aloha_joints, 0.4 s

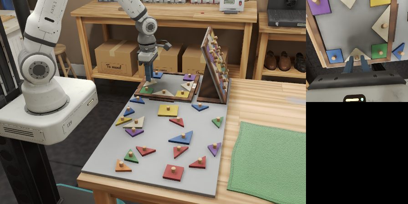R joints -44 23 124 0 33 45, 365 296 950, 0 0 -100, 0 -100 0, 22. Torso joints 538. Base. Camera 752 -755 1504, -29 80 -52, 95 31 -5
[-0.772, 0.396, 2.167, -0.004, 0.574, 0.778, 0.20, 0.538, 0.000, 0.000, 0.000]

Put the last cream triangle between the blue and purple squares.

[-0.693, 0.324, 2.218, -0.002, 0.595, 0.698, 0.20, 0.538, 0.000, 0.000, 0.000]
